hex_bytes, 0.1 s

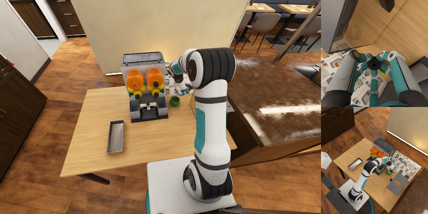R 185 645 651, 40 91 13, -91 38 16, 27, tips 0 -21 146, 20 -6 146, 13 18 145, -14 17 146, -21 -7 146. Base. Head -9 52. Camera 823, 0 78 62, 100 0 0

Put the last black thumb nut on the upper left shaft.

8867E178E85C7D769EEC2800800800800800800800800800800800800800800800800800800800800
